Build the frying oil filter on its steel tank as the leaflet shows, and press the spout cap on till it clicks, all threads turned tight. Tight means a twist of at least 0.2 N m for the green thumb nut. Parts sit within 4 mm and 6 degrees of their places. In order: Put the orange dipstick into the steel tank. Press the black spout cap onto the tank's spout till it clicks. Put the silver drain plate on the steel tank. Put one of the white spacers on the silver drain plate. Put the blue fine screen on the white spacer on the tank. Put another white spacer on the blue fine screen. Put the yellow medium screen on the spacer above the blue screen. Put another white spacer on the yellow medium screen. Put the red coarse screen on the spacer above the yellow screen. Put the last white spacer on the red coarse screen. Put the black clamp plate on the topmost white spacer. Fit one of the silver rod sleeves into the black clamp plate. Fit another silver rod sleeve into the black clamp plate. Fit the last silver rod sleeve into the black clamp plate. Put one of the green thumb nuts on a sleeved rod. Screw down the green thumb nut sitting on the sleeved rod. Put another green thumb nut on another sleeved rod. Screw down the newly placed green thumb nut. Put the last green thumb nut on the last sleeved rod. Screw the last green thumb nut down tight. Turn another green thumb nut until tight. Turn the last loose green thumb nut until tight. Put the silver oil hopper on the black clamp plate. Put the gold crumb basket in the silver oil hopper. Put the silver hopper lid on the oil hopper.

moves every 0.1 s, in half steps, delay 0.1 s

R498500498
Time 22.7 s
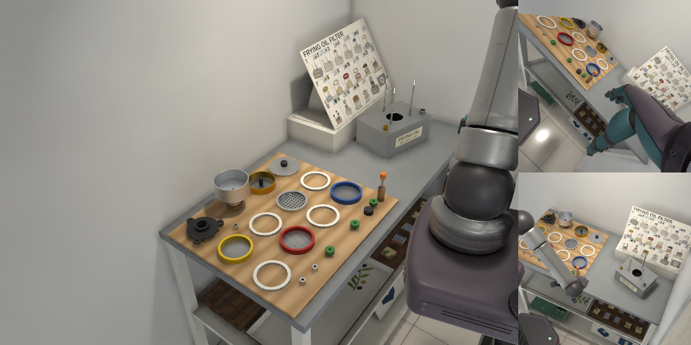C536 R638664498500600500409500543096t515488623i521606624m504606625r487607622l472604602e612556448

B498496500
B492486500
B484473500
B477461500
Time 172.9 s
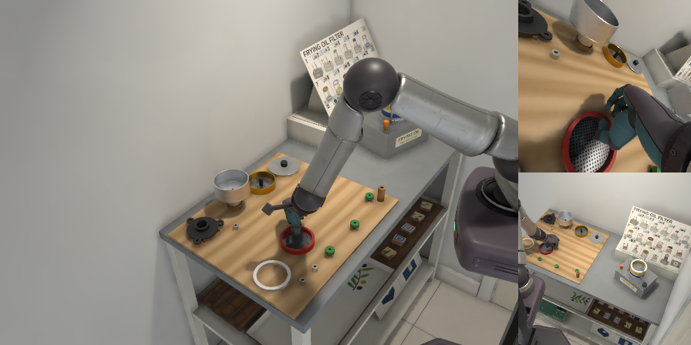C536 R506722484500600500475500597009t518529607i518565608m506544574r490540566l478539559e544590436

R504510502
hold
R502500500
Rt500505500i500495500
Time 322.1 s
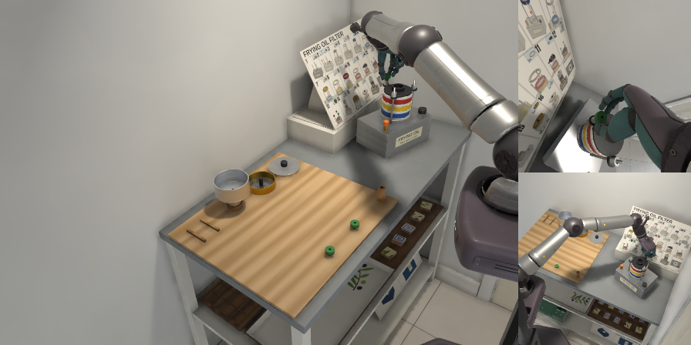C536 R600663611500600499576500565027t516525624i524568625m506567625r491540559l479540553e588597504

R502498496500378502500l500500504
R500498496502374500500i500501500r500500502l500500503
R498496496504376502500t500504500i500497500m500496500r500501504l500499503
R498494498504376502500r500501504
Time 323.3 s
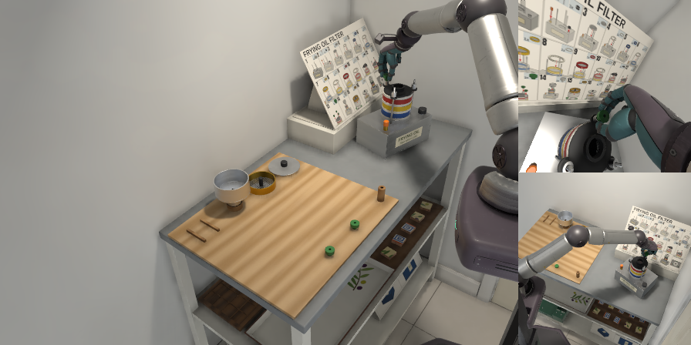C536 R599664611500600499485501599020t515530624i524565625m506566625r490540565l479539559e616580502

R506494500502630498500t501511497i499494498m500492497r500500497l501501498e357568497
R506492500502626496500t501513496i499494498m499491497l501501498
R504492498502608496500t500508498i499497499m499494498r500500497l500500498
R504492496502590496500t500510497i499496499l500500498
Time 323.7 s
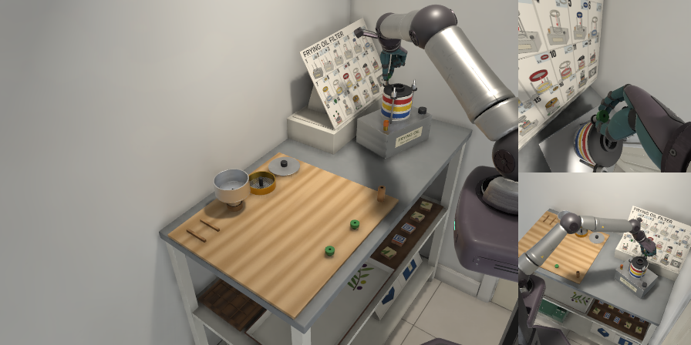C536 R599664611499600499555502583019t516530624i524564625m506565625r490540561l479540555e591589501

R506492496502578498500t500512497m500494498
R504494496500560498500t500506498i500498499m500498499
R504496494500536500500t500501500i500501500m500501500r500500501l500500501
R504494496500502500500t500498500i500503500m500503500
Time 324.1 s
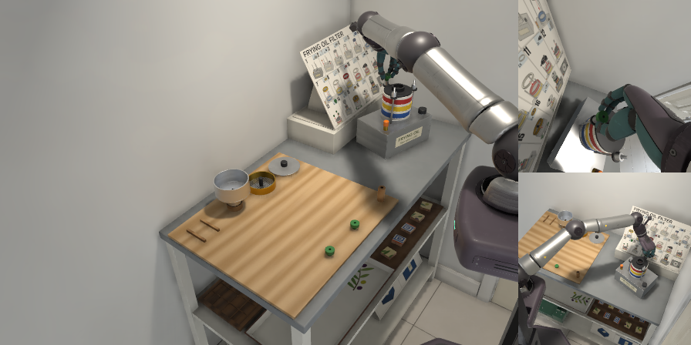C536 R599664612500600500588500548019t515529624i523563625m506564625r490540559l479540553e590605508

R504494496500468502500t501498500i500504500m500504500
R502496496500446500500
R502498494500434500500i500501500
R500500494500418500500
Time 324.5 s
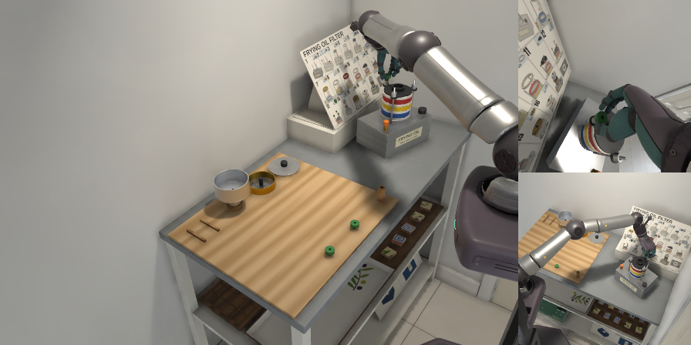C536 R600663611500600500583500556027t516526624i524567624m506568625r490540560l479540554e588601506

R502500496500396502500
R500500496500380502500t499499500i500501500r500500502l500500502
R500498496502374502500t499498500i500502501m500501500
R498496496502374500500t499504500i500498501m500496500r500500505l500499505
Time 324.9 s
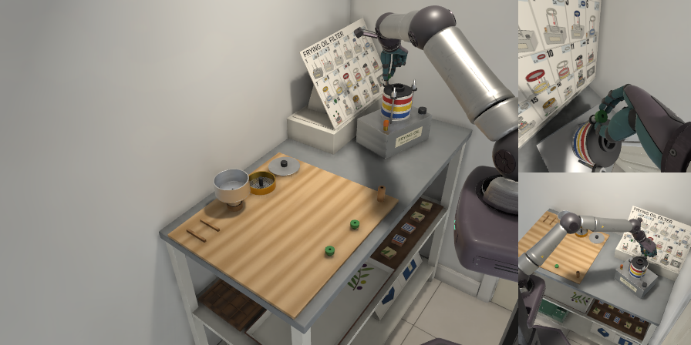C536 R600664611500600498540502592027t516526624i524568624m506569625r490540561l478540555e595585501

R498494498502376502500
R498492500502382502500i500495500m500496500
R500490500504416504500t500504500i500500499m500501500
Rt500499500i500498499m501500500
